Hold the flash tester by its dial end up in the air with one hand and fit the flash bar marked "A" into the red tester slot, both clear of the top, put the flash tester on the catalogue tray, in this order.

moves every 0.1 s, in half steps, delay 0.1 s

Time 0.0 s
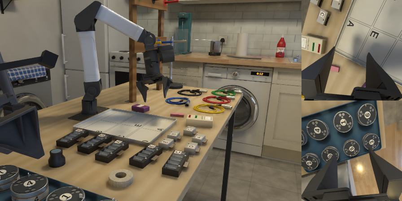C515 R454548341525596508586481453075 L506562488524587457408534518075

hold
R503502503499492497500 L500502500502504501500
R509504510498480495500 L502502501504508500500
R513506522494456489500 L509502499509516499500
R519510535488428482500 L518502498514526497500
R522512547483400476500 L530502499519538495500
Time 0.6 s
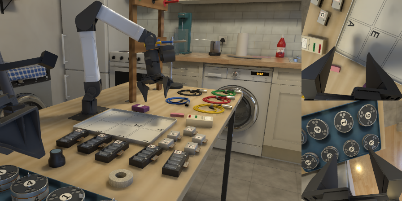C515 R454548342525596508588481458075 L506562488524587457408535520075

R525514557481380471500 L539502498523548492500
R523516563478368468500 L546504498527556491500
R524516565477360465500 L548506499530562490500
R522518566476358463500 L545512500531564491500
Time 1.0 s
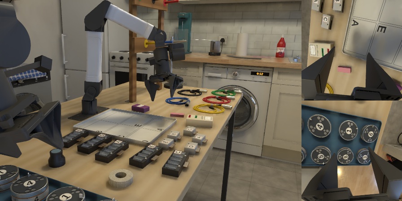C515 R457551350528595514596471502075 L513561487520590461415536539075

R523522567475358458500 L544518502531566491500
R523522569477360455500 L543522504531566493500
R525522570476362450500 L545524505531568491500
R527524568477362448500 L545524505533568491500
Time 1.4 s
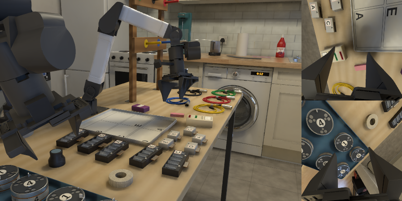C515 R460553359530593523575462554075 L522562485516593466430535562075

R527524568478362446500 L545524507533568491500
R530524567478362446500 L547524507533568491500
R532524568478364446500 L546526509533568491500
R531526570478364446500 L546526509533566493500
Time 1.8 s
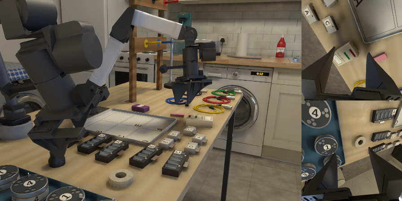C515 R463557372531588535512460591075 L533565483514596476458528586075

R531528570480366445496 L546528509533566493500
R532536577482372446500 L546528509533566493500
R536548585486380447491 L544530508533564493497
R540558595487390450500 L541528510530562494500
